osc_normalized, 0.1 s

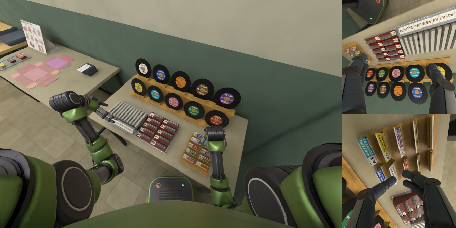R 380 -225 138, -1 16 -99, -77 63 11, 11, tips 0 -14 144, 12 15 146, -12 15 146. L 502 362 315, 16 -42 -89, 82 56 -12, 126, tips 0 75 145, 12 -74 147, -12 -74 147. Base. Camera 103 0 878, 56 -1 -83, -2 -100 0

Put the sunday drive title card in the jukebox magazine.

[0.001, -0.040, -0.036, 0.017, 0.028, 0.030, 0.84, 0.000, -0.018, 0.008, 0.000, 0.002, 0.010, 0.000, 0.002, 0.010, 0.000, 0.000, 0.000, 0.000, 0.000, 0.000, -1.00, 0.000, 0.000, 0.000, 0.000, 0.000, 0.000, 0.000, 0.000, 0.000, 0.000, 0.000, 0.000]
